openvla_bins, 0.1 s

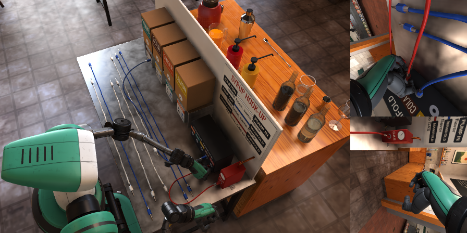R 153 432 1128, 55 78 30, 66 -62 42, 16, tips 17 25 106, 17 69 108, 6 43 74, -10 40 66, -21 39 59. L 158 260 1444, 63 -13 77, -36 -92 14, 15, tips 18 -26 108, 17 -68 108, 7 -44 70, -10 -41 62, -22 -40 55. Base. Camera 2192, 0 -56 -83

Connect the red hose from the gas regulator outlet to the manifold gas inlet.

128 128 128 128 128 128 43 128 128 128 128 128 128 128 128 128 128 128 128 128 128 128 126 129 128 137 131 127 40 128 128 128 128 128 128 128 128 128 128 128 128 129 128 129 128 128 128
